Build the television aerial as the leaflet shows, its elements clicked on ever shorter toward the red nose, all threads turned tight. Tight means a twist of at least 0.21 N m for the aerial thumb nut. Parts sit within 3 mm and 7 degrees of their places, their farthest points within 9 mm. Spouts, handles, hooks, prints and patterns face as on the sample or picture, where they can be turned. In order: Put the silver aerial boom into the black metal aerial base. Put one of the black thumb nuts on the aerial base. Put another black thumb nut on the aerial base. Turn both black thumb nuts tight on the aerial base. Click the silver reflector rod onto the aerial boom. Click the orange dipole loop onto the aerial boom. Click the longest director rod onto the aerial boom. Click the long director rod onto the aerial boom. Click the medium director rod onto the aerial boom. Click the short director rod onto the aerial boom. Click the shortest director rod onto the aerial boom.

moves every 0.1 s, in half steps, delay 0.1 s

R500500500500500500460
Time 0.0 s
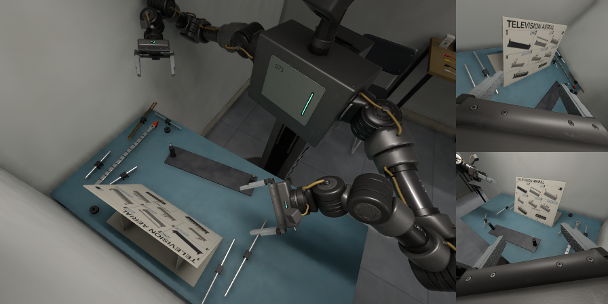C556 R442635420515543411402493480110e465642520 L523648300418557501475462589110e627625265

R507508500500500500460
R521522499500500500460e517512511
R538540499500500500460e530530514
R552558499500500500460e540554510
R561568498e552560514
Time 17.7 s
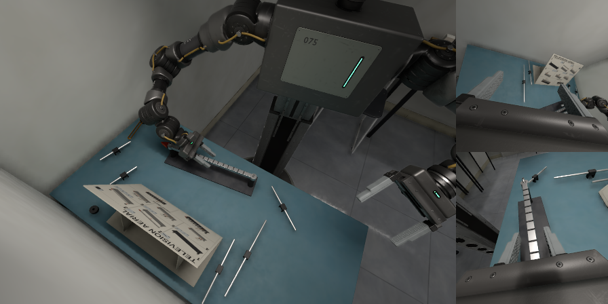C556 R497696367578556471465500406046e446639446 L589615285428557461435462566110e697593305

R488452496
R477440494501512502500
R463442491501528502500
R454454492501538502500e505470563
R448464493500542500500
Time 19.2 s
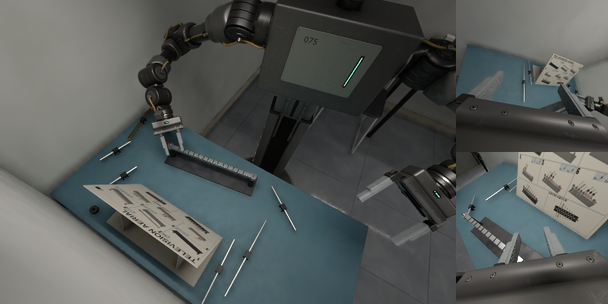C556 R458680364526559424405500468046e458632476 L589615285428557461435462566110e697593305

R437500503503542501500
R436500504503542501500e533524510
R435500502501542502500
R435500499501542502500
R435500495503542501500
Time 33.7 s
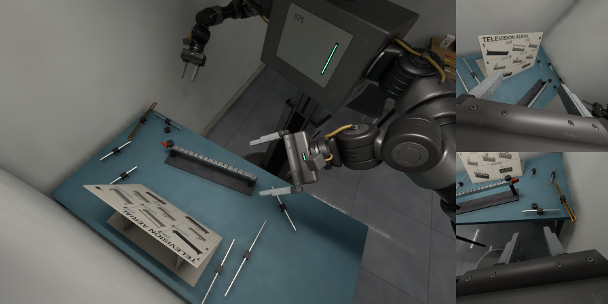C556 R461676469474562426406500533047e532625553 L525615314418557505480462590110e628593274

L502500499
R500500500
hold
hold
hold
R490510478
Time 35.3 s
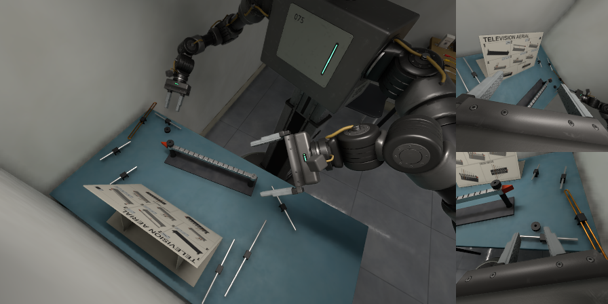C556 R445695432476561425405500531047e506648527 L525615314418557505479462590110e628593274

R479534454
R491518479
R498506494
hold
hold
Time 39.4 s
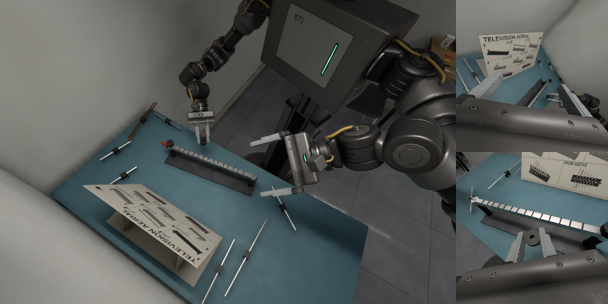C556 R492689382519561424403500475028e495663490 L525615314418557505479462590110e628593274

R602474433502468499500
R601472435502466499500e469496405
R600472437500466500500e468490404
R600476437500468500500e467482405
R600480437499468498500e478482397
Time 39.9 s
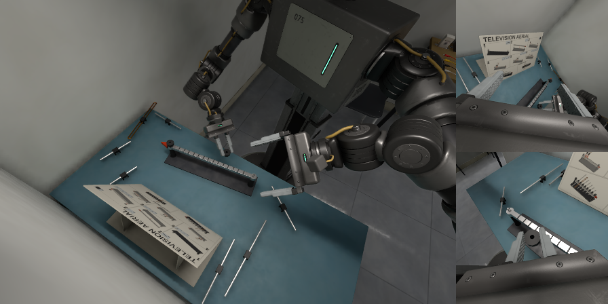C556 R515683367538562431413500452028e489663471 L525615314418557505479462590110e628593274

R596490438499470498500e486480402
R593506442500474500500e508490409
R575518451500484500500e523500433
R550526467
R525522484
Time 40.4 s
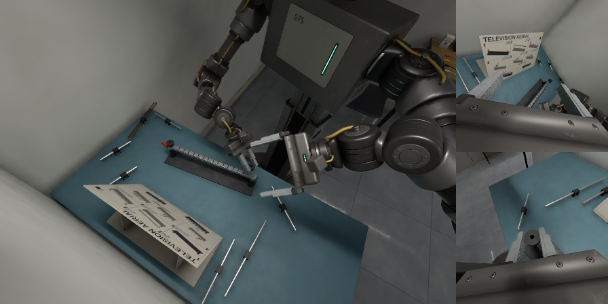C556 R538683352553562442426500433028e488660448 L525615314418557505479462590110e628593274

R511512495500500500500
hold
hold
hold
hold
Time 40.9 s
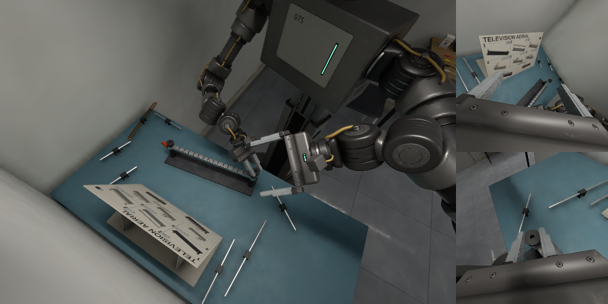C556 R541686350553562442426500432028e491661447 L525615314418557505480462590110e628593274

R498502501
R497506499
R497510499
R499512498
R500512500
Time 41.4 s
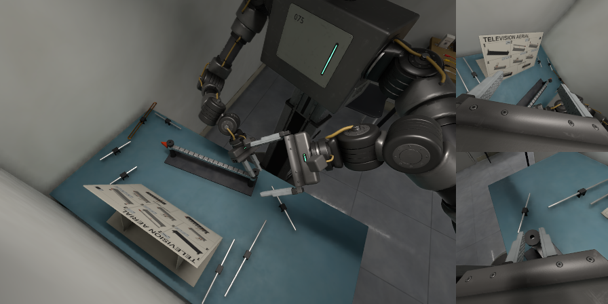C556 R541687349553562442426500432028e492662447 L525615314418557505480462590110e628593274

R500512500
R498512501
R498512501
R498512501
R500498500500500500500
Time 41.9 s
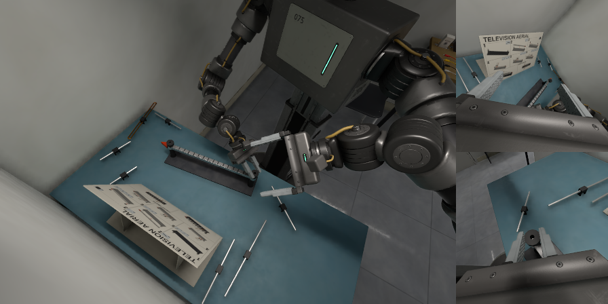C556 R541690350553562442426500432028e492662448 L525615314418557505480462590110e628593274

hold
hold
hold
hold
hold
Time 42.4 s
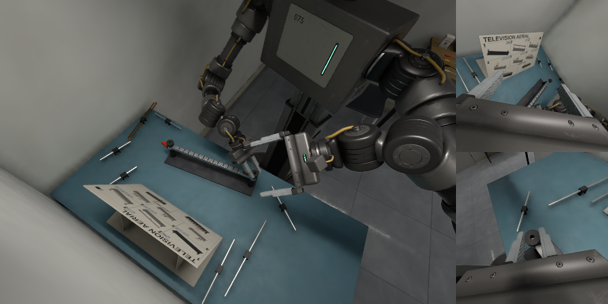C556 R541689350554561442426500432028e492662448 L525615314418557505480462590110e628593274

R500490500
R500482500
R498484501
hold
hold
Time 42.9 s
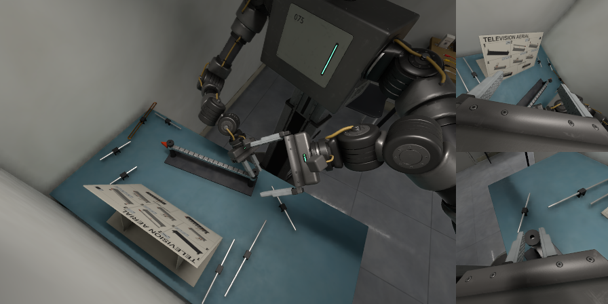C556 R541687350553562442426500432028e491661447 L525615314418557505480462590110e628593274

hold
R500502500
R502506499
R502508499
R501510502
R501512502
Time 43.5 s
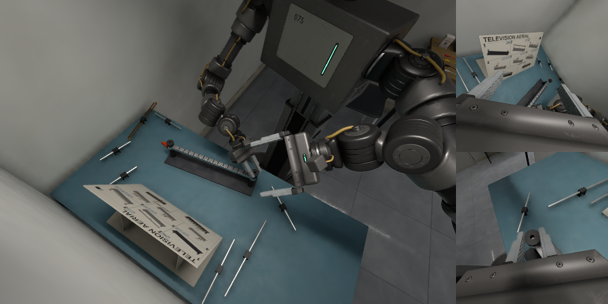C556 R541688349554561442426500432028e492662447 L525615314418557505480462590110e628593274

R500514500
R500512500
R500510500
R500510500
hold
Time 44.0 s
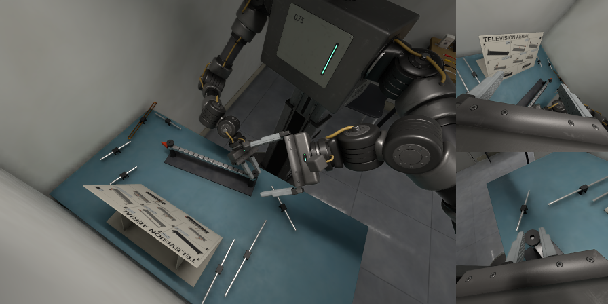C556 R541691350554561442426500432028e492662448 L525615314418557505480462590110e628593274

hold
R500500500500500500500
hold
R500500500500500500518 L500500500500500500460
L500500500500500500460
L500500500500500500460
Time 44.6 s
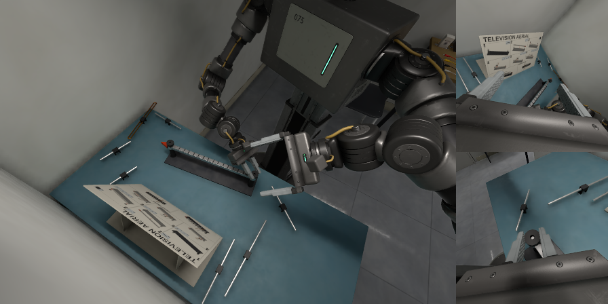C556 R541691350553562442426500432043e493663449 L525615314418557505480462590093e628593274

R500500500 L500500500500500500460
L500500500500500500468
hold
hold
hold
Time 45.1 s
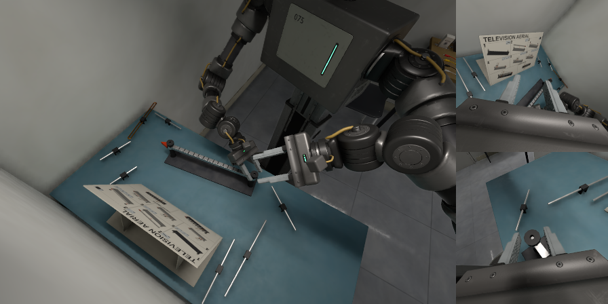C556 R541691350553562442426500432046e493663449 L525615314418557505480462590046e628593274

hold
R495486503 L503512508499500496500
R489466505 L506532520500502488500
R467448512505500504500 L509554532499504479500
R440442522511500510500 L511570538498506471500e442488495
R414450530517500515500e401422481 L514580543497508466500e431468497
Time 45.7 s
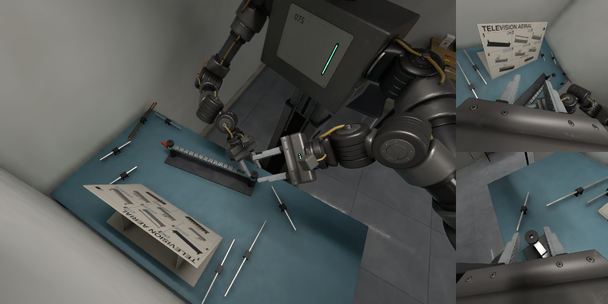C556 R537684351552564443426500432046e489660448 L527623319424565506478465591046e623593274

R401468536522500519500e382394484 L515582545495508463500e423458500
R395482540524500522500e383376488 L517580544497508462500e415458505
R391490542525500524500e396372491 L517580544497508462500e407460511
R391492542527500523500e414370492 L518578543495508463500e403462516
R390492543528500525500e428370492 L519578545494508461500e397464524
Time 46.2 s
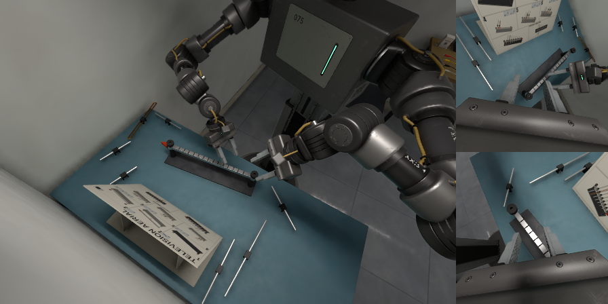C556 R512678361539581457426500433046e463635445 L531644329449585508475476594046e604585275

R390492543526498526500e442374492 L518578543494508461500e392466532
R391492542525498524500e454378492 L518578543493508464500e392470539
R391490542527500523500e466386489 L518576543493508464500e391474549
R392490544527500523500e477396486 L521576543492506462500e388488556
R391490542525500524500e486400483 L521574543491506465500e397512562
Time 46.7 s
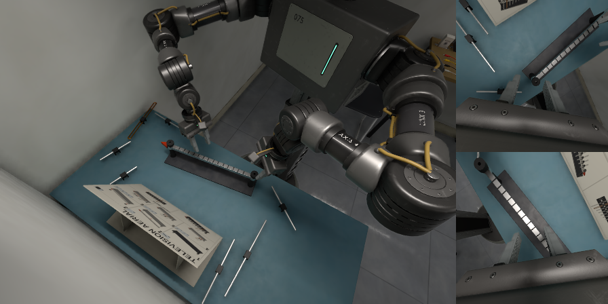C556 R482675373519596480426500432046e448599442 L536665341483598504475492597046e572577287

R391494542525500524500e492410481 L521572546493508467500e401528564
R393502541525500524500e500424478 L518564546495506474500e419524560
R397512541523500521500e503456479 L511546538e445518543
R416518533515500516500e502482489 L506526524e470512524
R445524522508500509500 L504512509500500500500
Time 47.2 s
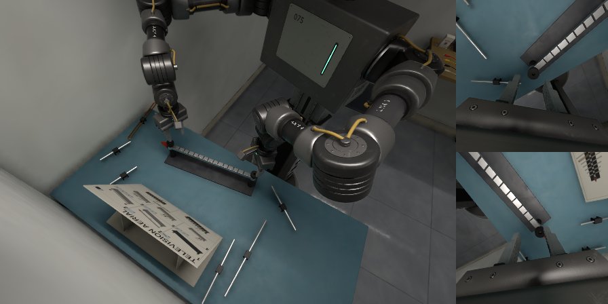C556 R458676382503600498426501433046e447585439 L539679350500600500478500598046e556581298

R469520511 L501502502
hold
hold
hold
hold
hold
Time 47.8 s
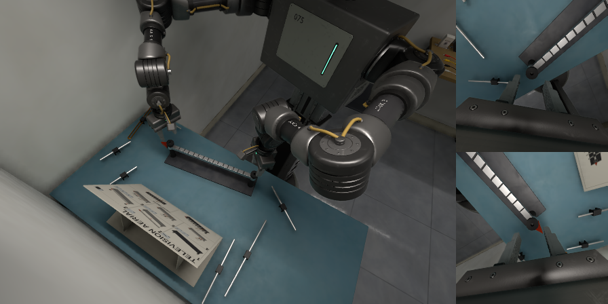C556 R452680385500600500426500432046e447585439 L540680351500600500478500598046e555582300

hold
R502500499
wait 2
R502502499 L500504500
R499520498 L500522500
R499542498 L502542499
R499556498 L502554499
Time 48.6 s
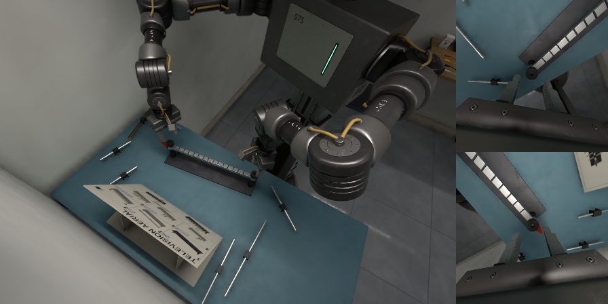C556 R452682384500600500426500432046e447588438 L540682351500600500478500598046e555586300

R500554500 L500554500
R500542500 L500544500
R500528500 L501528502
L501512502
R501504502 L501504502
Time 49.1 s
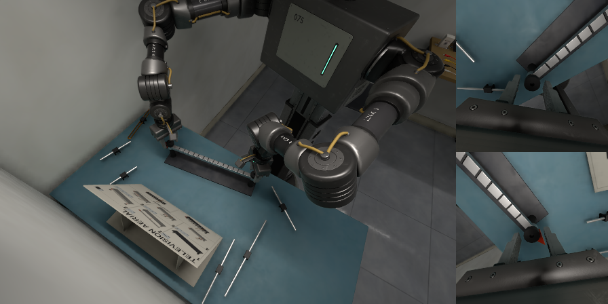C556 R452692384500600500426500432046e449594437 L540693351500600500478500598046e556593300

hold
hold
hold
L499500498500460500500
L499500498500422500500
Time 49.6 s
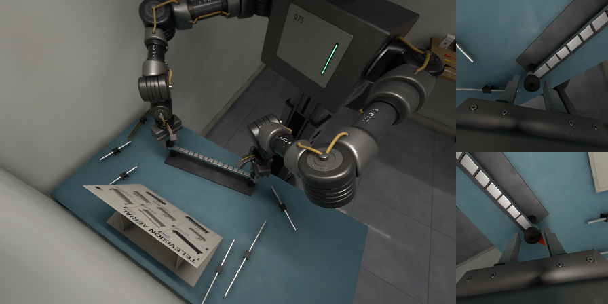C556 R452693384500600500426500432046e449594437 L540693351500600500477500597046e556594300

L500500500500402500500e503508498
L501500502500400500500
L501500502500400500500
L500500500500400500500
L500500500500400500500
